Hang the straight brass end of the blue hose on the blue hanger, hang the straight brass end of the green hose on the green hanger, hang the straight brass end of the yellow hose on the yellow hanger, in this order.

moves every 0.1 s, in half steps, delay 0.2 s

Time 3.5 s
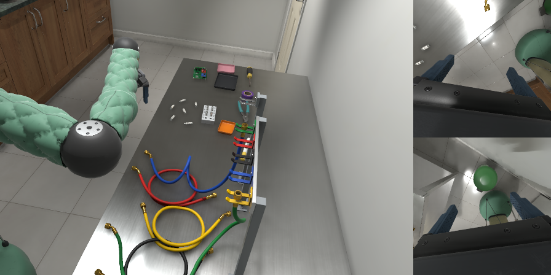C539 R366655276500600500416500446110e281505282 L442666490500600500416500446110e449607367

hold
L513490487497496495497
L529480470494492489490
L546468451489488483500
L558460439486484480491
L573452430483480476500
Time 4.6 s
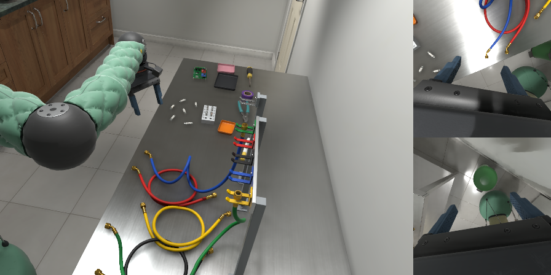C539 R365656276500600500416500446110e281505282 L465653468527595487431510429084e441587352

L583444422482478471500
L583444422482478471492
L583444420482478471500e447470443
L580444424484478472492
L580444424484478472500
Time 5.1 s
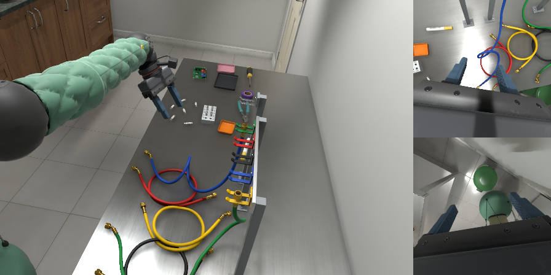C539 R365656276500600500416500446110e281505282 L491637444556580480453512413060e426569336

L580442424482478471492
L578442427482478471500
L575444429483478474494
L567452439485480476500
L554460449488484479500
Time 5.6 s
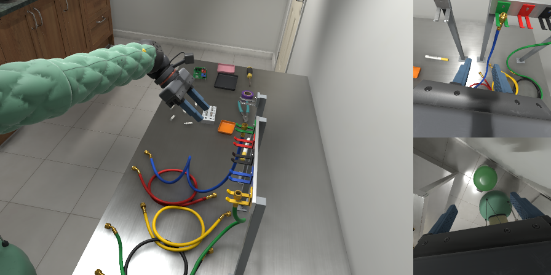C539 R365656276500600500416500446110e281505282 L513623424578560483474506403038e412561325

L539468463491488484500
L523480478494492490500
L510488490
hold
hold
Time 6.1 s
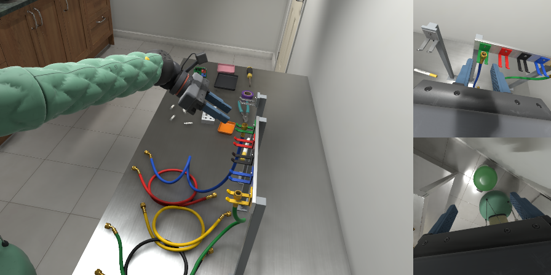C539 R366656276500600500416500446110e281505282 L525615413587548488486500401038e407561320

hold
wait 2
L494494501
L493492503
hold
hold
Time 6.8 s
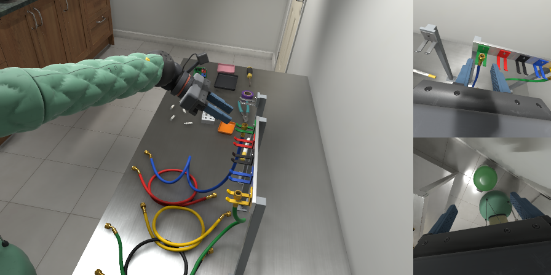C539 R365656276500600500416500446110e281505282 L525615413587547488486500401038e407561320

hold
L508500500496500499500
L518504500490500500500
L529508500485502501500
L533510501483502502500
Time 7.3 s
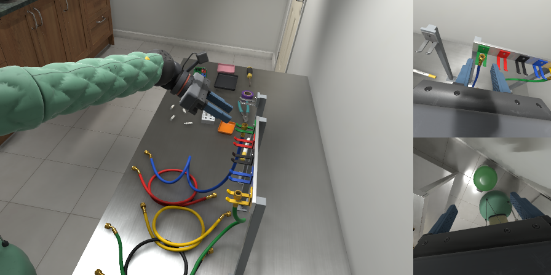C539 R365656276500600500416500446110e281505282 L526614413587547487486499401038e407560321

L533510499487500501500
L532510495494500501500
L524508493
L517506496
L507502497
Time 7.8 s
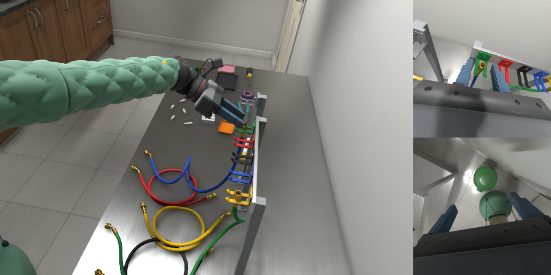C539 R366656277500600500416500446110e281505282 L535618412587546482486488402038e413558327

L500498502498500500500
hold
L495496503500500500462
hold
hold
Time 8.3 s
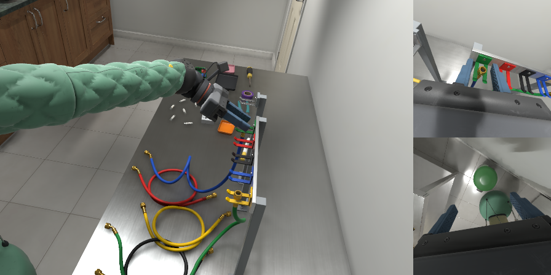C539 R365656276500600500416500446110e281505282 L538620412587546481486487402038e415559328

hold
hold
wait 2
L498494502
L498492502498500500500
L497492497
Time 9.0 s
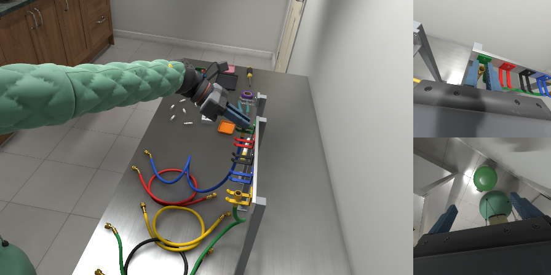C539 R365656276500600500416500446110e281505282 L538620412587546481486487402016e415560328

L495492495
L495492493502500500500
L495490493504500499500
L495486495509502498500
L497482497515502497500
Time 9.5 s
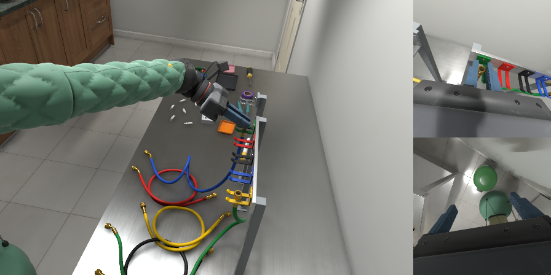C539 R366656277500600500416500446110e281505282 L538619411587547482486488402016e414559328

L496482499515500497500
L494484501513500497500
L478488505
L461494508
L446494511
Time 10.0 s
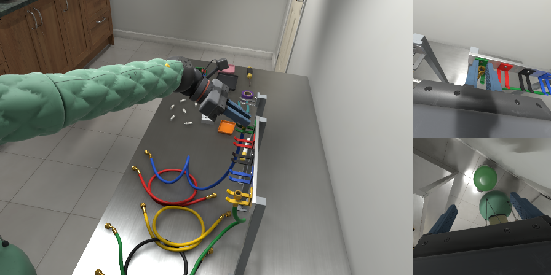C539 R365656276500600500416500446110e281505282 L537616411587547487485500401016e412563323

L437494507
L430496493
L429496470
L446496439
L468496413
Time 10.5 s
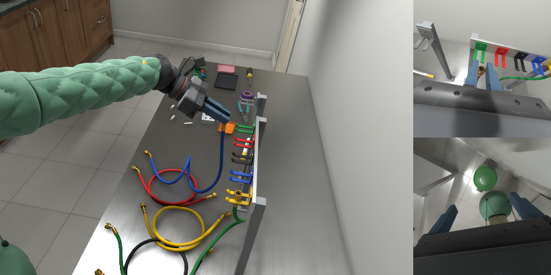C539 R365656277500600500416500446110e281505282 L522616410588546487485500401016e406562319

L481498400
L486498398
L487498403
L489496403
L494496415
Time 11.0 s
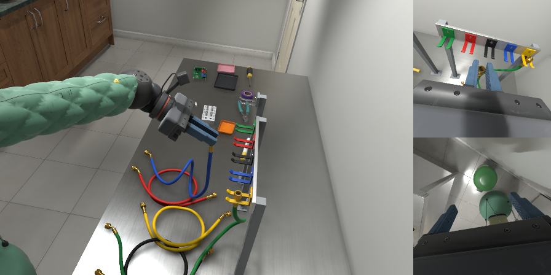C539 R366656276500600500416500446110e281505282 L515616387588547487486500401016e386563305

L504498433
L517498461
R500498502 L524498485
L517496498
L504496501
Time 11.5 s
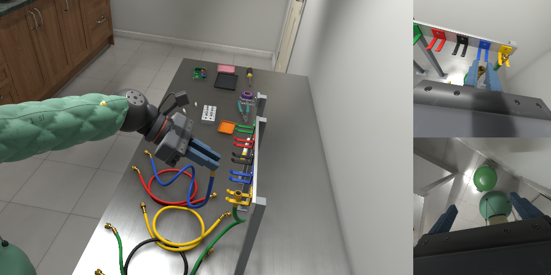C539 R365656276500600500416500446110e281505282 L517617369588547487486500401016e374566298

hold
R494496499
hold
hold
hold
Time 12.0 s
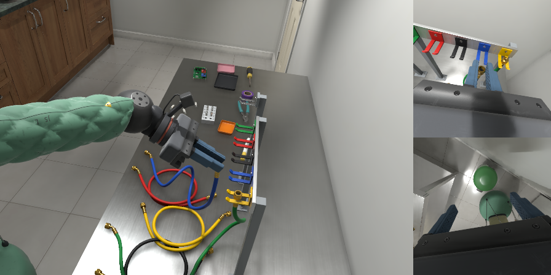C539 R365656276500600500416500446110e281505282 L519617369588546487485500401016e375566299

L515498495
L531498490
L537496492
L536496496
L532498495
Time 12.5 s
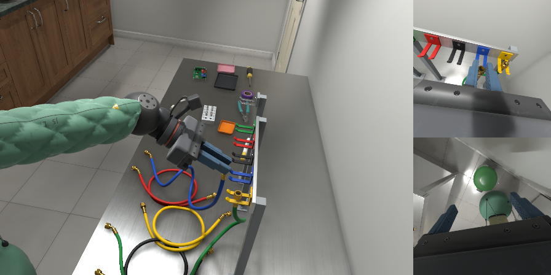C539 R366656276500600500416500446110e281505282 L524617368587547487485500401016e377566299

L528502496
L519508498
L510514500500500500520
L502508500
hold
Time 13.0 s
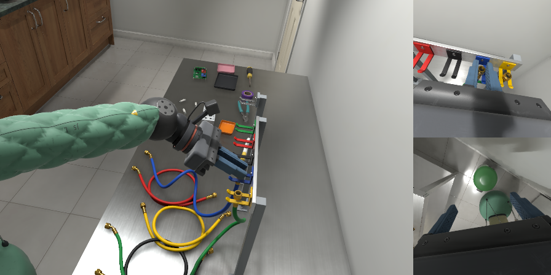C539 R365656276500600500416500446110e281505282 L532619366587547487485500401016e383568302

hold
L496496501
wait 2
L479486504
L460476504
L446468494
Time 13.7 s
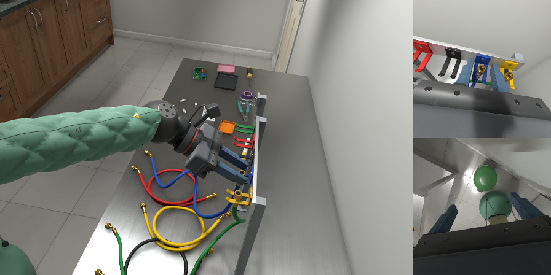C539 R366656276500600500416500446110e281505282 L532620366587547487485500401036e384569302

L441468481e447482482
L454480457500498500500e444478484
L474492441e452462494
L489500446e471472500
L496498464
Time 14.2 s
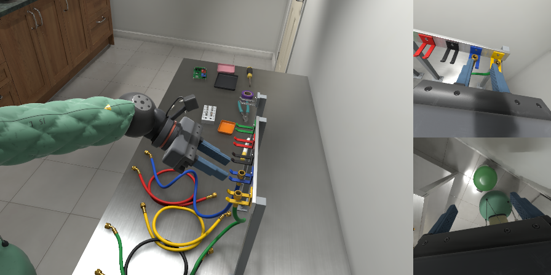C539 R365656276500600500416500446110e281505282 L520614362588546488486500401036e371563298

L496498483
R498496502
hold
hold
hold
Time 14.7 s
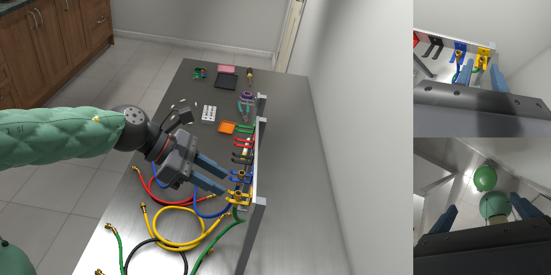C539 R366656276500600500416500446110e281505282 L519615353588547488486500401036e366559298

L498496500
hold
L498496500
L498496500
hold
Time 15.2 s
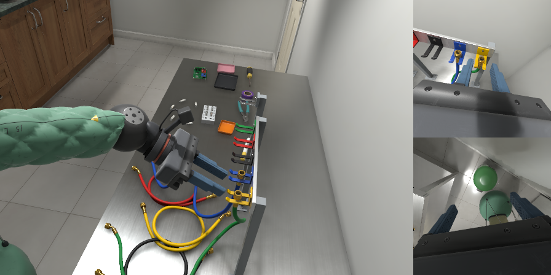C539 R366656276500600500416500446110e281505282 L519615353588547488486500401036e366559297

hold
L505500497508500500500e508508500
L516504493515498497500e510510500
L528510492517498498500e521508505
L535514491515500497500e526518502
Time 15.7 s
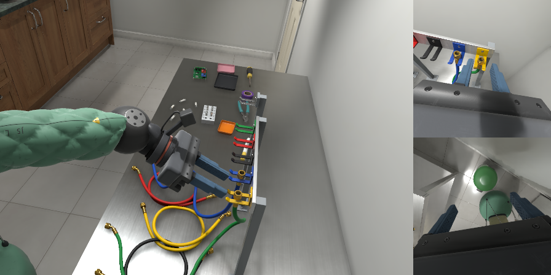C539 R366656276500600500416500446110e281505282 L521615352588547490486504401036e366559298

L532514495511500498500
L527514498
L515504499
hold
hold
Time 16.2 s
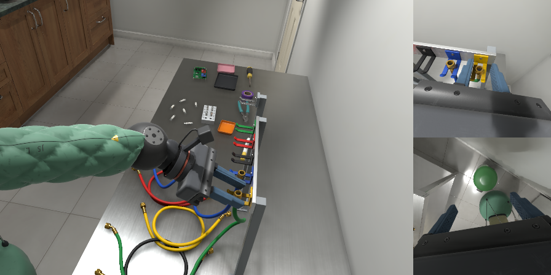C539 R366656276500600500416500446110e281505282 L530620351588547495487513402036e371562298

L494494501498500500464
hold
L498498502500500500500
hold
hold
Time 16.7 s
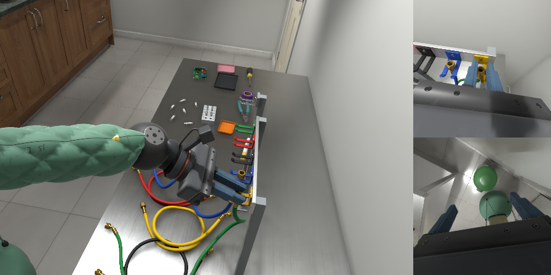C539 R366656276500600500416500446110e281505282 L529619351588547495487513402016e372562299

hold
hold
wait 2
L498496500
L498494500502500500500
L499492504
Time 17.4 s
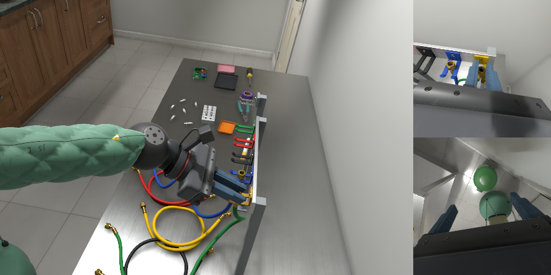C539 R366656276500600500416500446110e281505282 L529619351588547495487513402016e372562299

L496492507
L496492509498500500500
L496490507496500499500
L496488507490500500500
L497486503484498500500
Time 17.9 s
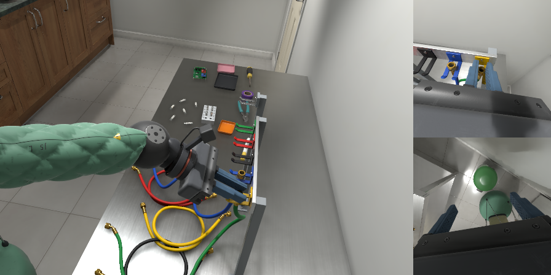C539 R366656276500600500416500446110e281505282 L530619351588547494487513402016e372560299

L497484503483498502500
L494482501487500501500
L475488503
L456494505
L441494506500500500500
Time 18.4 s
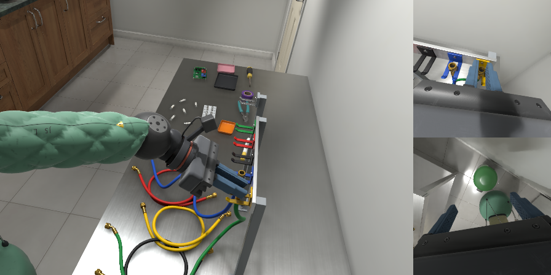C539 R366656277500600500416500446110e281505282 L530616352588547489487501401016e374555302

L436494512e464498488
L435494537e475498492
L443496563e496500499
L472498588
L502500603
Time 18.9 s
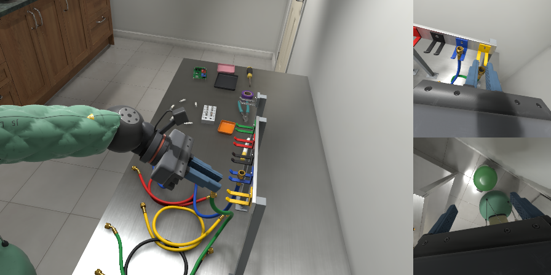C539 R365656276500600500416500446110e281505282 L514616357588547489487500401015e364553299

L515500608
L516498606
L514496605e579498540
L512492605
L511494607
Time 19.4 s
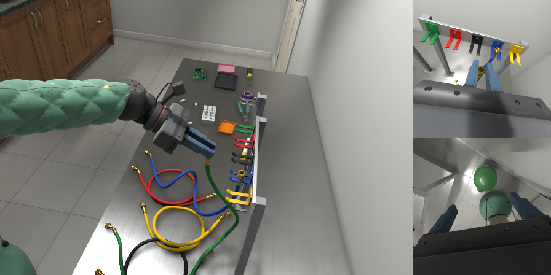C539 R366656276500600500416500446110e281505282 L515617382587547488487500401016e379552306

L514496602
L521496589
L528498568
R496498499 L532496534
L529496508
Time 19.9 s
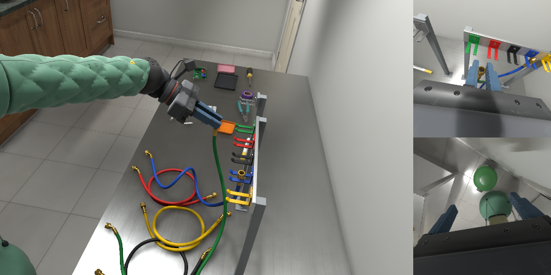C539 R366656277500600500416500446110e281505282 L520617410587547488487500401016e403550322

L515494497
hold
hold
L497496503
hold
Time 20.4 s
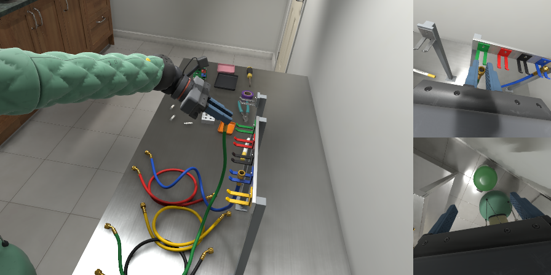C539 R365656276500600500416500446110e281505282 L526617412588547489487500401016e405551324

hold
R498498502
hold
hold
hold
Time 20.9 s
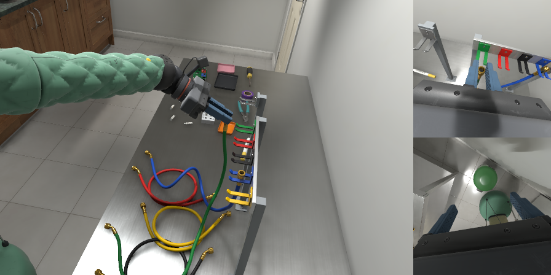C539 R366656276500600500416500446110e281505282 L526617413588547489487500401016e406551324

hold
hold
L513494499
L528492496
L535494498
L535496498
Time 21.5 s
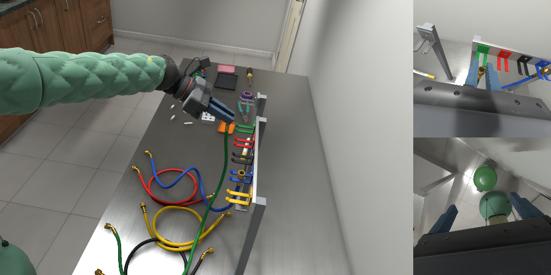C539 R365656276500600500416500446110e281505282 L528616412588547488487500401016e406551324

L531498497
L526502495
L515508497
L506512499500500500520
L500508500
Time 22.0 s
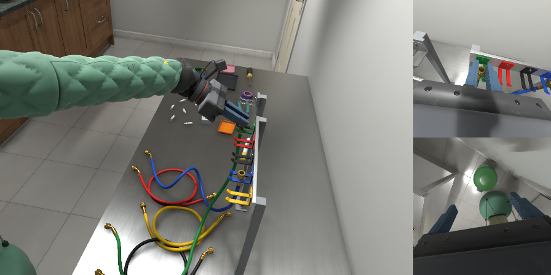C539 R366656277500600500416500446110e281505282 L537618411587547489487500401015e410553327

hold
hold
hold
hold
L498496502
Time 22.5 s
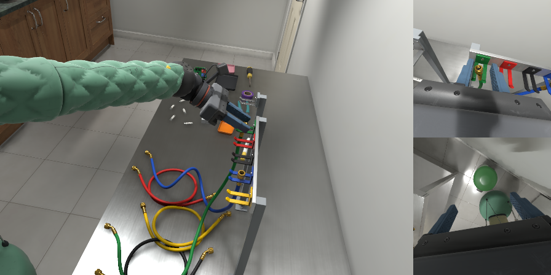C539 R365656276500600500416500446110e281505282 L538620411587547489487500401035e411555327

hold
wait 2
L476484505
L451474508500502500510
L425474504500512508500e476464499
L403482501504522517500e474454505
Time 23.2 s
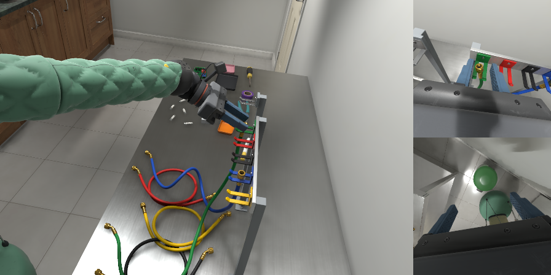C539 R366656276500600500416500446110e281505282 L535618412587547489487500401035e410554327

L384504497507532524500
L374532488510540531500
R500498500 L379558483512542531500
L385576481513542532500
L396588481516540530500
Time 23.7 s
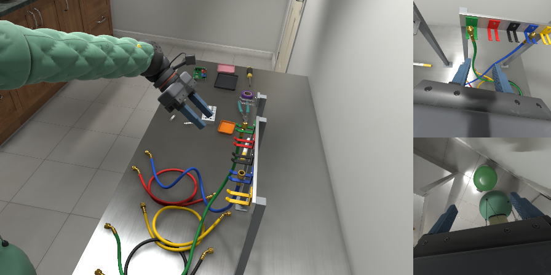C539 R365655277500600500416500446110e281505282 L504623409569566469459501409045e403543327

L400596482518542529500
L407602484521542527500
L413610487523542526500
L424614489523542524500
L432620491526542522500
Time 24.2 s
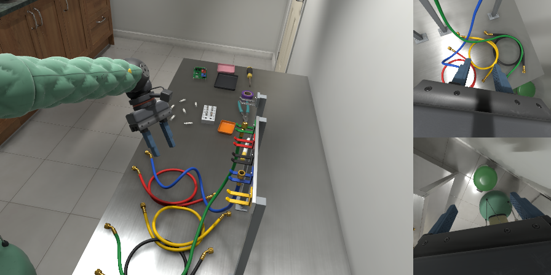C539 R366656276500600500416500446110e281505282 L482646405540584463431501428045e405553323

L446620494527540518500
L455620498527538516500
L469606501520530513500
L480590500515520507500
L487566501507510504500
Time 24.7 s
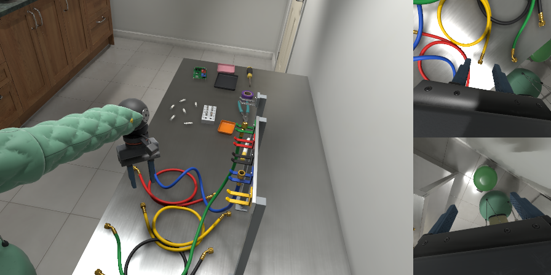C539 R366656276500600500416500446110e281505282 L467681403511596476409500460045e406585313

L492540500504504501500
L496516501e497514495
hold
hold
hold
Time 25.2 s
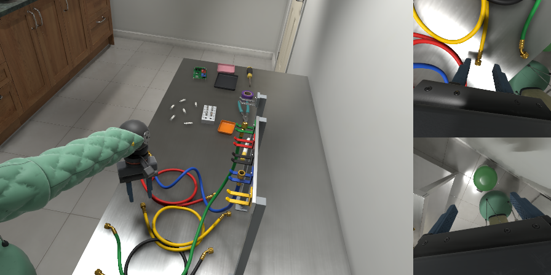C539 R366656276500600500416500446110e281505282 L465692403508597479407500464045e406593311

L500514510500502500485
L502532519
L502540519
L500540510
L497534503
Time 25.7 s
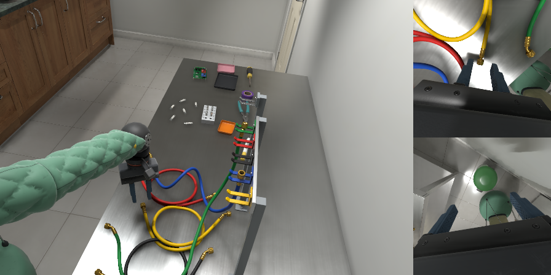C539 R366656276500600500416500446110e281505282 L466697405508597479406500465030e409595313

L496530499
L496514499
hold
hold
L498498502500500500469
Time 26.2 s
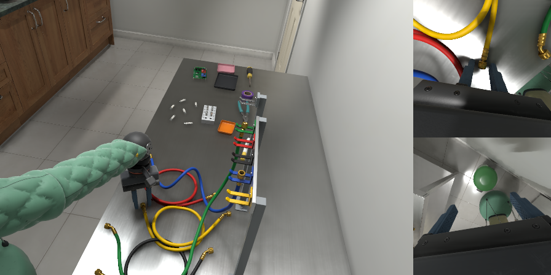C539 R366656276500600500416500446110e281505282 L466705405508597479406500465030e411602314

hold
hold
hold
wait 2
Le493522492
Le483548486
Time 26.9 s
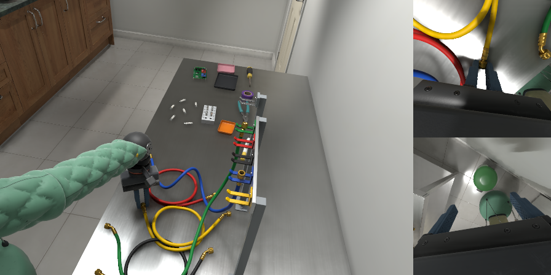C539 R366656276500600500416500446110e281505282 L466705406508597479406500465016e411602314

Re512512490 L498496502e475574482
Le474582486
Le472584488
Le472582490
Le473578494
